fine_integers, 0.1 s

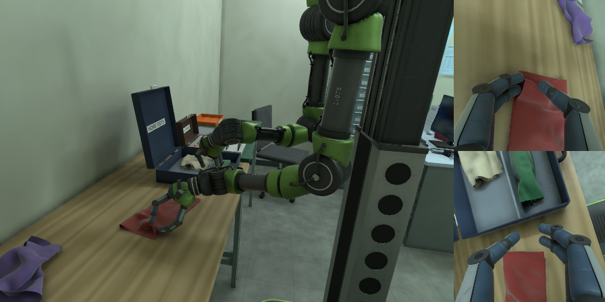R 457 -154 937, 16 -42 -89, -94 20 -26, 30, tips 0 -24 146, 12 23 147, -12 23 147. L 539 159 856, 50 49 -72, 86 -20 47, 25, tips 0 23 146, 12 -18 147, -12 -21 146. Base. Camera 224 885 1356, 15 -94 -31, -98 -17 5
45715,-15377,93740,17822,-23323,6627,2975,0,-2404,14555,1152,2283,14664,-1151,2280,14659,53910,15852,85596,-21164,-19802,-11812,2503,0,2290,14582,1152,-1783,14659,-1152,-2062,14640,0,0,0

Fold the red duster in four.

45716,-15380,93739,17822,-23323,6627,2992,0,-2410,14551,1151,2258,14660,-1151,2342,14653,54056,15892,85630,-21166,-19802,-11814,2172,0,1984,14571,1152,-1914,14666,-1152,-1862,14640,5,7,1
